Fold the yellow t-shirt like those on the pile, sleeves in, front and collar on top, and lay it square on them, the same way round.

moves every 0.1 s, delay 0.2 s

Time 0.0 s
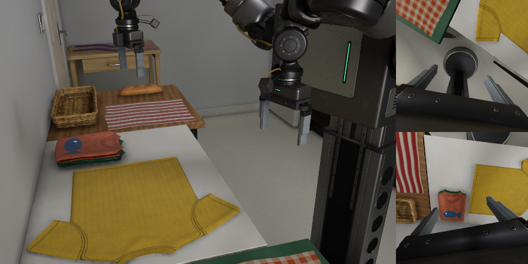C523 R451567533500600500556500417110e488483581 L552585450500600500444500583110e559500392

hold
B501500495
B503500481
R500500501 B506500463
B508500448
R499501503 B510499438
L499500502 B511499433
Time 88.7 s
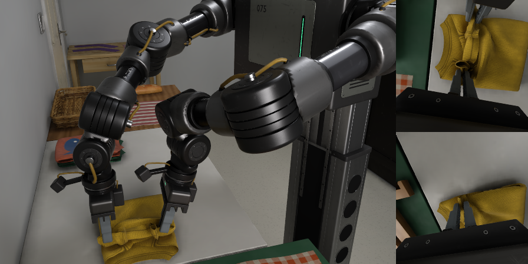C523 R451630415500600500474500597017e473536467 L481630421471596494481500598014e526541374

R500496501 L500496501
R499493501500500500504 L501494501500500500505
R499490502 L502491502
R500489503 L502489503
R499489504 L501489505
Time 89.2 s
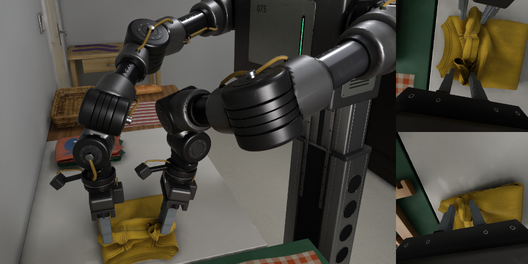C523 R451628415500600500474500597033e472535468 L481628421471596494481500598034e526540374

R499490506 L500490507
R498490508 L499491509
R498491511 L498491511
R498490513 L497490514
R498490514 L497490514
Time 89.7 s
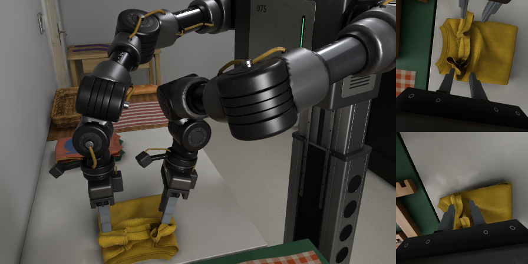C523 R450623418500600500474500597033e467529472 L481623425471596494481500598034e524537375

R499493509 L498494510
hold
R500500500500500500500
hold
hold
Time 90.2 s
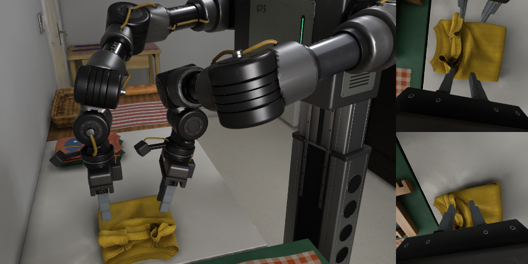C523 R449619422500600500474500597033e461526477 L480620430471596494481500598034e520535380

R500500501
R499500502 L499499502 B500500502
R499500503500501500500 L499499503 B500500506
R498500504 L498500503500501500500 B500500510
R497500505500501500500 L498500504 B500500514
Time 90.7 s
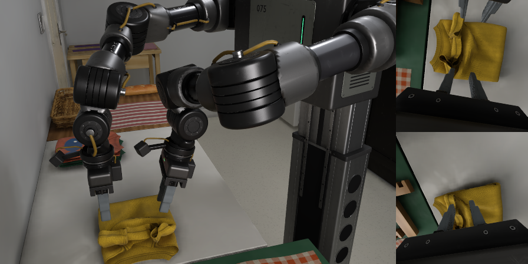C523 R449620422500600500474500596033e460526478 L480620429471596494480500598034e520535380

R496500507500502500500 L496500506500502500500e496496505 B500500517
R495500510500502500500 L495500508500502500500 B500500519
R493500514500503500500 L493500510500503500500 B500500521
R491499516500503500500 L492500512500504500500 B500500521
R490499517500504500500 L492500512500504500500 B500500521
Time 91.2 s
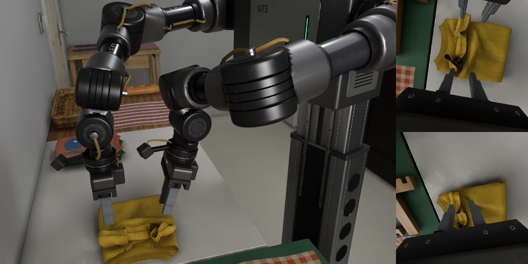C523 R451620419500600500471500596033e458525475 L482620427471596493478500597034e525534379

R490500517500504500500 L492500513500504500500 B500500520
R490500517500504500500 L491499513500503500500 B500500519
R491500516500503500500 L491499512500503500500 B500500516
R491500516500503500500 L492500512500504500500 B500500513
R492500514500503500500 L493500511500503500500 B500500509
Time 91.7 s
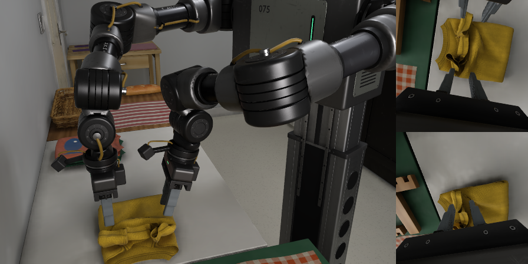C523 R452619418500600500471500596033e452525474 L483620426472596493477500597034e530534381

R493500511500503500500 L494500509500502500500 B500500505
R495500510 L495500507500502500500
R496500508500502499500 L496500506
R497500505 L498499505501501500500
R499500503 L499499502
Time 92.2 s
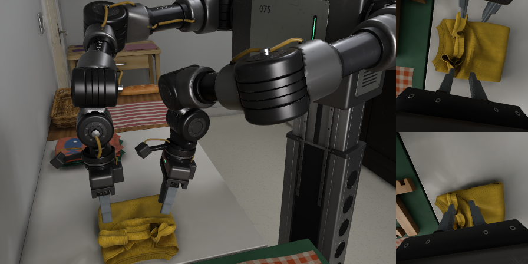C523 R450620421500600500473500596033e448524476 L481620428472596494480500598034e531535383

L500500500
hold
hold
hold
R500508504500500500489 L497507504500499501489
R500516508500500500478 L494515507499498501477
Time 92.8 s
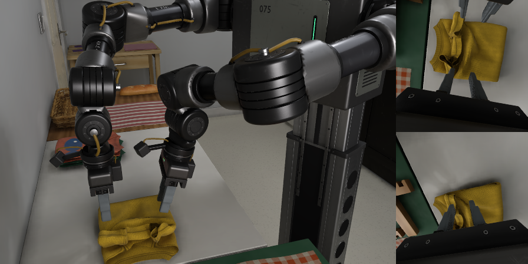C523 R449620422500600499474501596033e447525478 L480620429472596495480500598034e530535384

R501519508 L493518507499497501500
R501516505500500500482 L494515505499497502471
R502514503 L496513502499497502500
R502511500 L498511499500497502500
R503509496 L500509496
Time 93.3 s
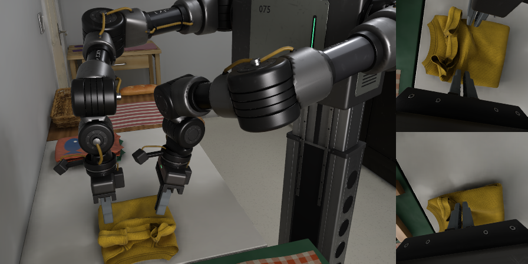C523 R449627425501600500474501597000e446529479 L478626432470595492476500597000e528540388

R503507493 L501507493
R503506489 L502506491
R503504487 L502505488
R504503487 L503503488
R504502488 L503502488
